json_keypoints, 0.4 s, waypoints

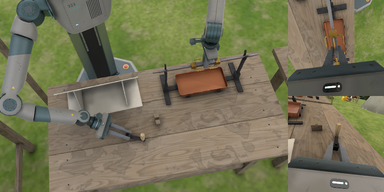R 662 -79 40, 59 66 -47, 76 -65 4, 22. L 569 436 219, 0 0 -100, -95 31 0, 18. Base. Camera 1164 -158 1492, -41 16 -90, 46 88 -5
{"right": {"points": [591.4, -158.7, 96.0, 645.7, -65.8, 38.9, 677.5, -92.9, 40.4]}, "left": {"points": [569.3, 435.7, 338.8, 551.5, 441.7, 218.8, 587.4, 430.1, 218.9]}, "base": [0.0, 0.0, 0.000]}

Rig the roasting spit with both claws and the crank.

{"right": {"points": [608.2, -145.6, 157.0, 646.8, -48.2, 97.8, 664.8, -52.4, 105.9]}, "left": {"points": [568.8, 435.7, 340.8, 559.5, 438.9, 220.8, 578.5, 432.8, 220.9]}}
